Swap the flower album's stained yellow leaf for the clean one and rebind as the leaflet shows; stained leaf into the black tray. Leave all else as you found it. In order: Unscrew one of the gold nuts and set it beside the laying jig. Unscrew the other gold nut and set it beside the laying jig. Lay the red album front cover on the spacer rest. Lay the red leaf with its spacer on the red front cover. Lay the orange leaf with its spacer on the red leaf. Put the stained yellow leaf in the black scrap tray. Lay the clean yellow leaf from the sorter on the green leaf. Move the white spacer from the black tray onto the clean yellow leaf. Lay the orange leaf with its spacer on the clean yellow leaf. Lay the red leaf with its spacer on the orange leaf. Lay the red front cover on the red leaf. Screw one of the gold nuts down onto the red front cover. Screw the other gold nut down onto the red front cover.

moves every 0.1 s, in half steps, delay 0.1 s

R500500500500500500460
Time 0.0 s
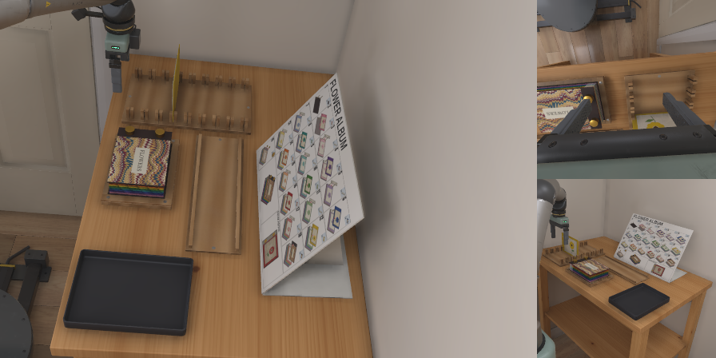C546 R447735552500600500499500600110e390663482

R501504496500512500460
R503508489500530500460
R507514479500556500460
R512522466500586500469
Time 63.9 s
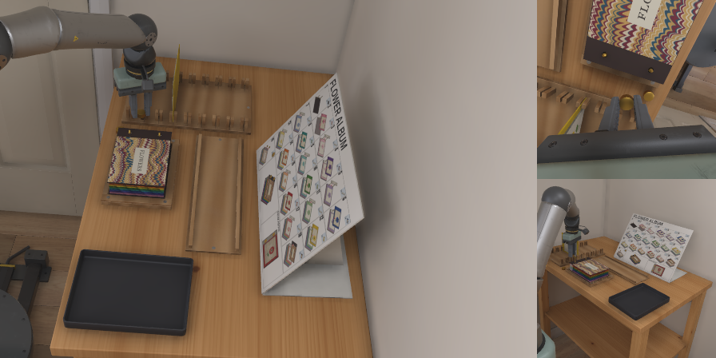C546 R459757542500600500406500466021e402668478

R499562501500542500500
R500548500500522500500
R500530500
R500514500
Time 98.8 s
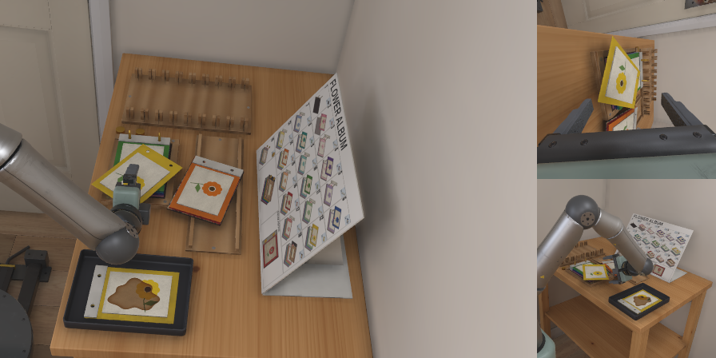C546 R465750475498545589500411545105e397667433

R505450526466538522500
R510478535470558532500
R511502537474570537500
R510512535477574539500
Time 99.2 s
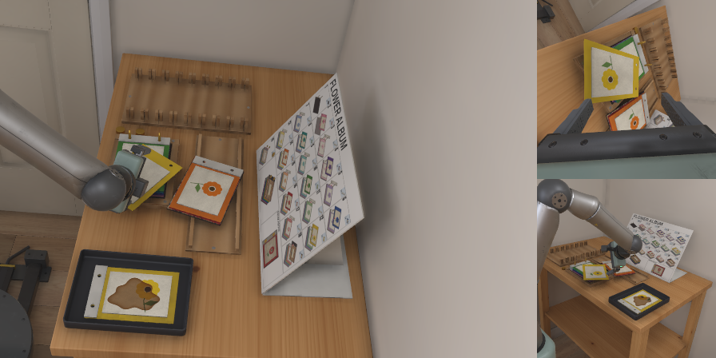C546 R466743481517569570541430558105e379656450

R508514531480574537500
R507514530481570535500
R503512528483566534500
R504512527483564531500
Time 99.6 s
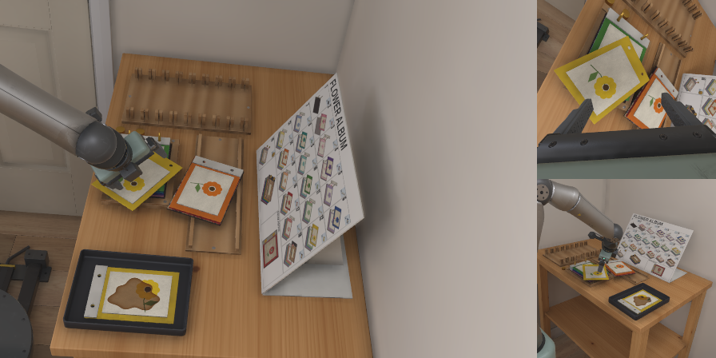C546 R468746487527583549579451537105e373654456

R501510527483562531500
R501512527483564534500e515504530
R498512527483566534500e527508538
R497512531481570535500
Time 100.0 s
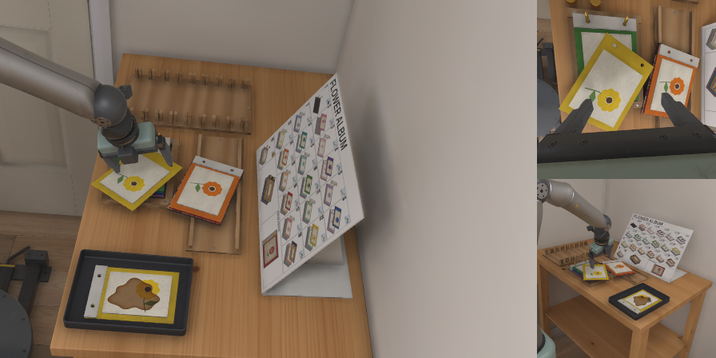C546 R468748493524594525597476500105e373654461

R495512532480574537500
R495510530481568535500
R497508525484552527500
R497506517491534517500
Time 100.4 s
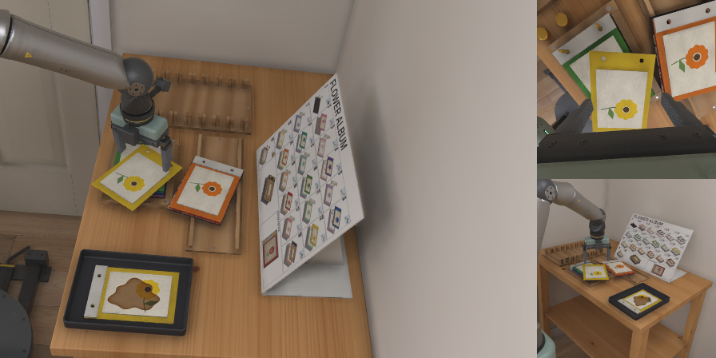C546 R467750500505600503588497453105e383657470

R499502507496516507500
hold
hold
R497530503
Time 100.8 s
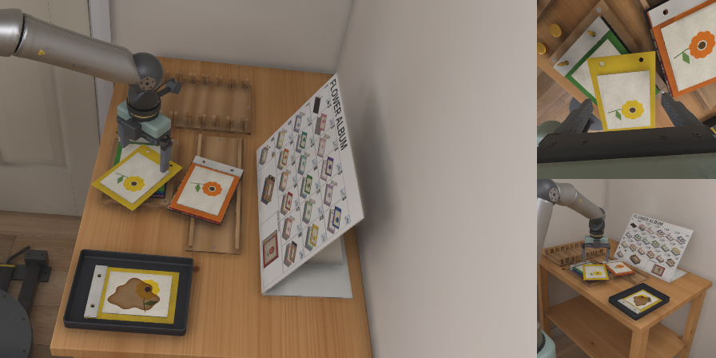C546 R467751501500600499583500444105e387659473

R497556506500498500500
R500556506
R499538501
R500520500
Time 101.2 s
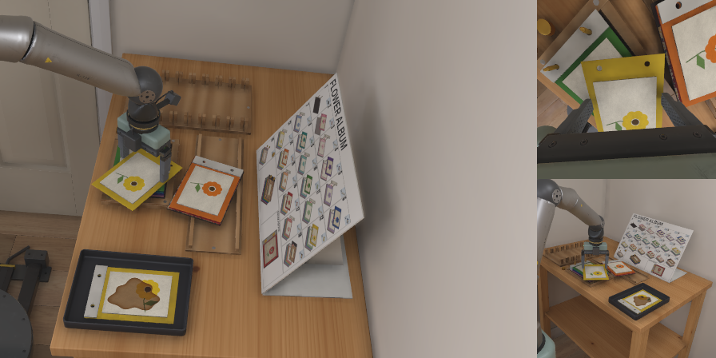C546 R467761502500600499583500445105e391661475

hold
hold
R500500500500500500481
hold
hold
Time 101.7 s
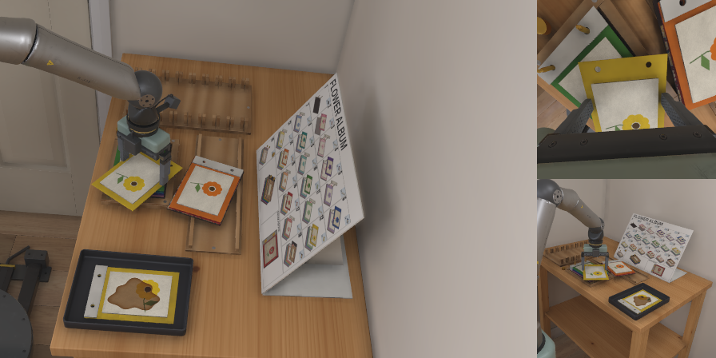C546 R467762502500600499583500445105e391661475

hold
R500496500501498499500
R500482503501492499500
R497466508500480500500
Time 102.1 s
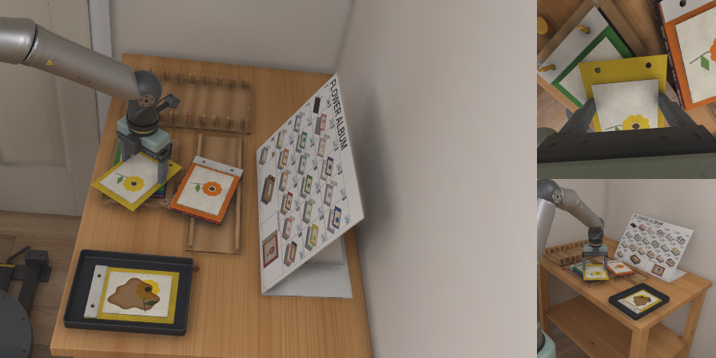C546 R466761502500600500584500446095e391661475

R493468518499456501500
R490480527500436500500
R490486530500430500500
R490488524500440500500
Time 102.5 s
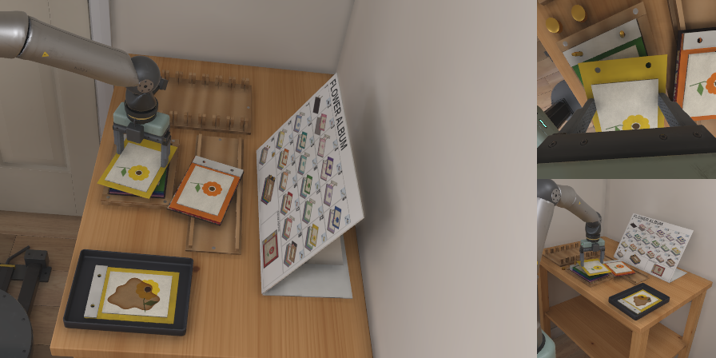C546 R465755507500600500599500487095e389660474

R494494514500466500500
hold
hold
R500500500500500500500
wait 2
R500500517
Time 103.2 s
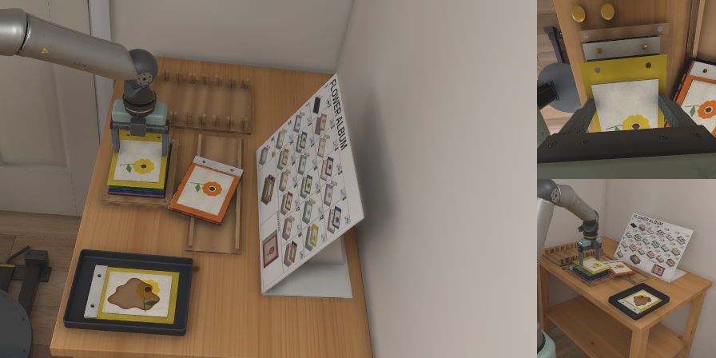C546 R464754509500600500600500502095e388660474

R498502533
R500506531
R500510520
R498512510
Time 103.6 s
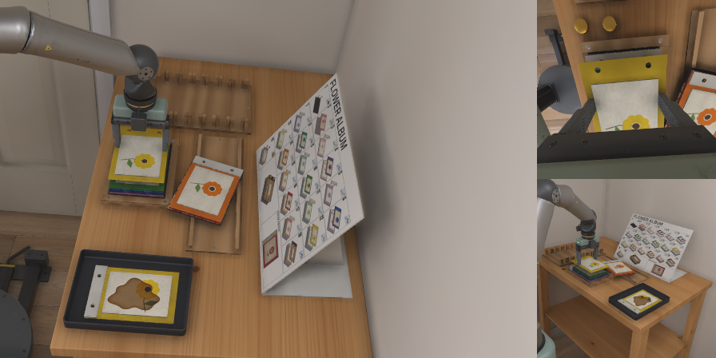C546 R464755514500600500600500502095e390661476

R500512503
R501512499
R501512499
hold
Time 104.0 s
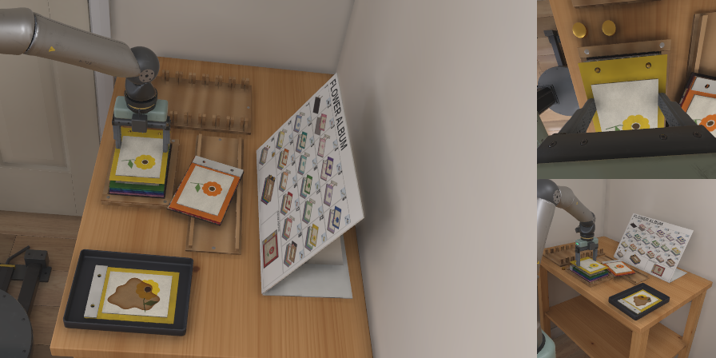C546 R464758515500600500600500502095e391662476

R500502500
hold
hold
R500506500
R500512500
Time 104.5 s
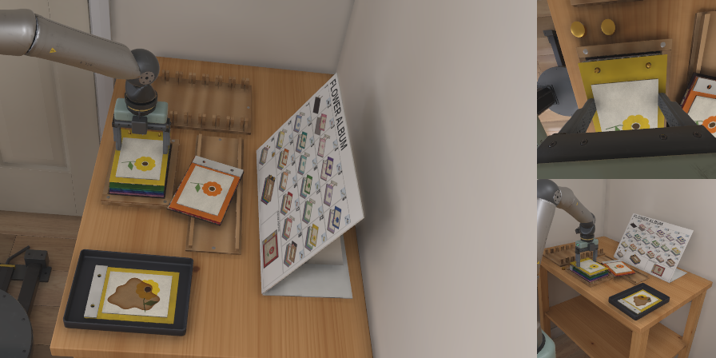C546 R464759515500600500600500502095e391662476

R500516500
R500514500
R500508500
hold
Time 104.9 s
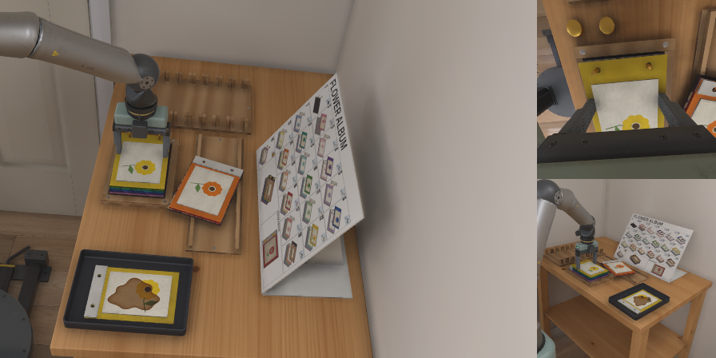C546 R464762515500600500600500502095e392662477

hold
R500500500500500500510
hold
hold
hold
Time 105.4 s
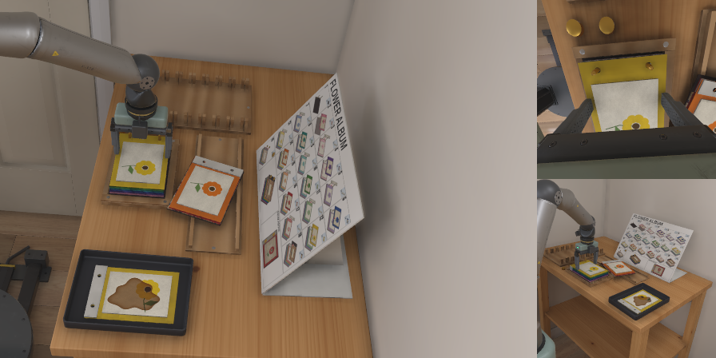C546 R464762515500600500600500502105e392662477

R500490500
R500470500
R500456500
R500454500
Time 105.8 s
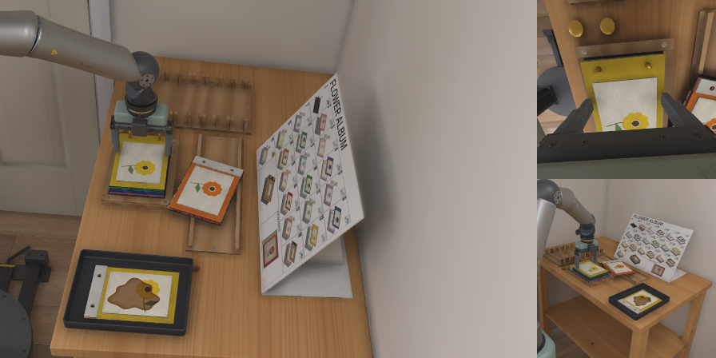C546 R464758515500600500600500502105e390661476

R500466500
hold
R500498500
hold
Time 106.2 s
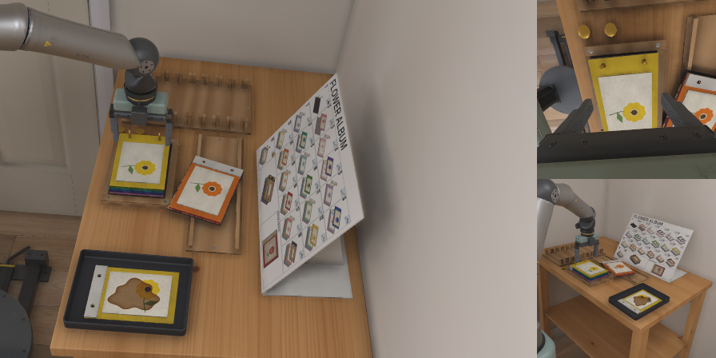C546 R464752515501600500600499502105e389660476

hold
R497500489500488500460
R496500473500468500460
R493500445500438500460
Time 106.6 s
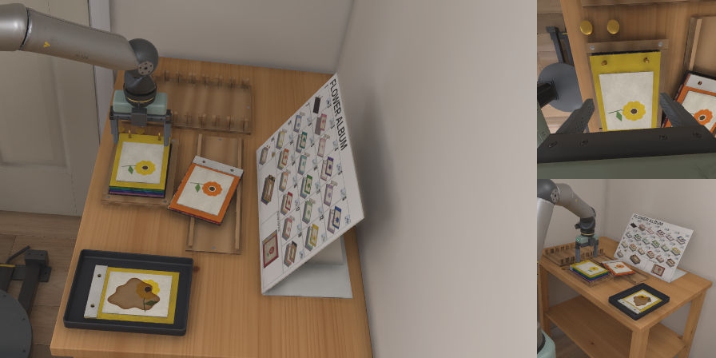C546 R463752513500600500600500509085e388660475

R491500422499410501462
R488498408500394500500
R488500405500390500500
R487500404499388501500
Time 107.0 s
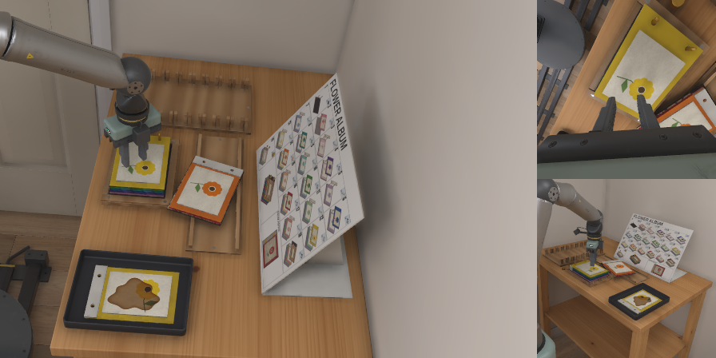C546 R461752493501600500563500577032e382657466

R488500405499388501500
R487500407500390500500
R487500407500388500500
R488500408499390501500
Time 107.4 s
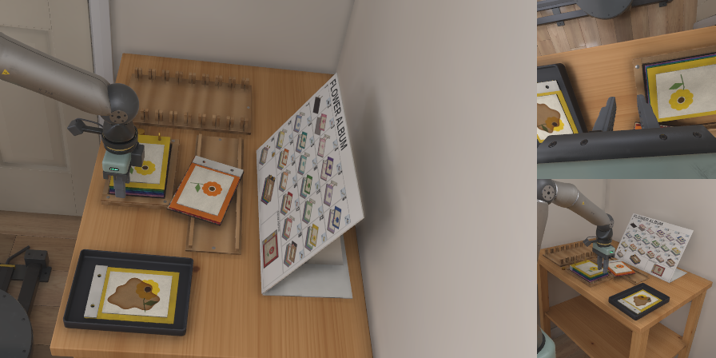C546 R458752475500600500495500600032e378655461

R488500408499392501500
R488500408500392500500
R490500409500394500500
R489504412499396499500
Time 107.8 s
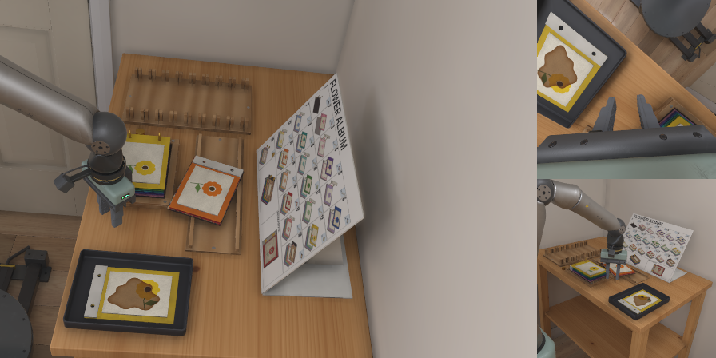C546 R456752452500600501417500556032e374654456

R488510416499400499500
R489524432500418500500
R496548462499454501500
R499554487497484500500
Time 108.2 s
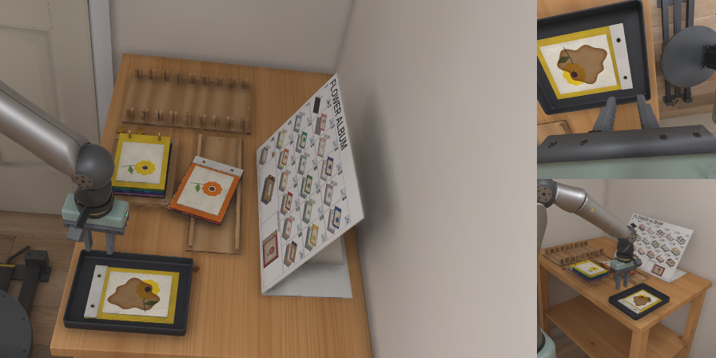C546 R454756438500600501400500504032e374655453

R499532499499496499500
hold
R500500500500500500500
R501500501
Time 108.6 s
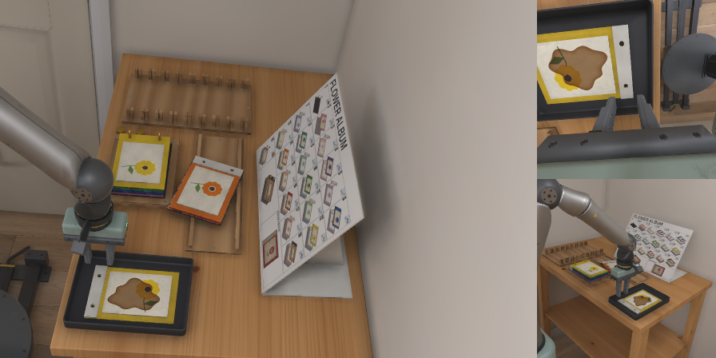C546 R453762438500600500400500500032e378656451

hold
hold
R500524508
R500546517
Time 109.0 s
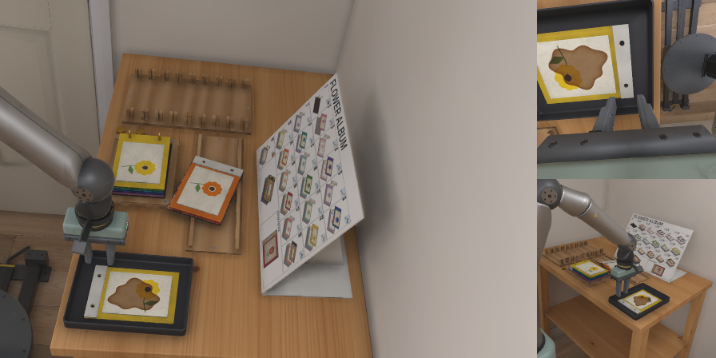C546 R454762438500600500400500500032e378656451

R500544514
R499528507
R500514503
hold
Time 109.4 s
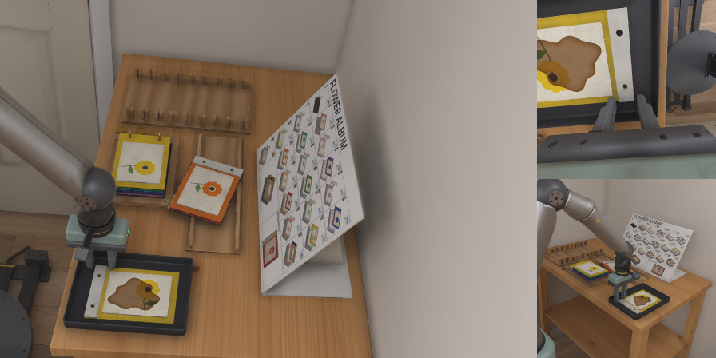C546 R453771441500600500400500500032e382657451

R500500500
hold
R500500500500500500482
hold
hold
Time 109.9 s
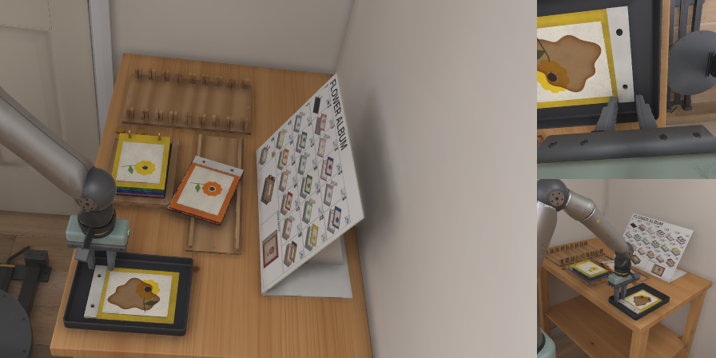C546 R454771441500600500400500500023e382657450

hold
R500494500
R500468500
R503444509500504500500
R511446545500524500500
